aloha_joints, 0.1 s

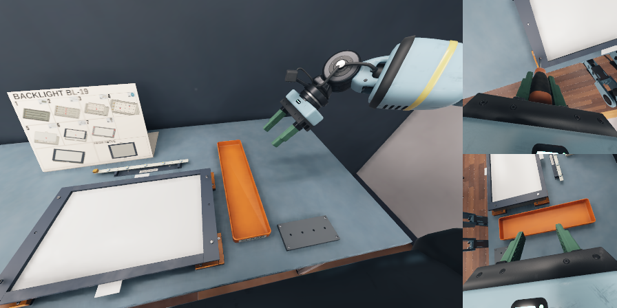R joints 141 53 -116 97 -41 60 118, 516 -196 215, 1 64 -76, 100 0 1, 62. L joints 126 99 -83 124 99 -106 -7, 311 482 194, 0 -1 -100, -54 -84 0, 29. Torso joints 428. Base. Head -10 45. Camera 182 -15 491, 70 -13 -70, -18 -98 0
[2.192, 1.731, -1.444, 2.163, 1.732, -1.849, -0.114, 0.26, 2.460, 0.929, -2.031, 1.700, -0.707, 1.051, 2.063, 0.57, 0.428, 0.000, 0.000, 0.000, -0.178, 0.780]

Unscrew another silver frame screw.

[2.163, 1.735, -1.413, 2.174, 1.731, -1.844, 0.388, 0.00, 2.466, 0.928, -2.029, 1.700, -0.707, 1.054, 2.066, 0.57, 0.427, 0.000, 0.000, 0.000, -0.178, 0.780]
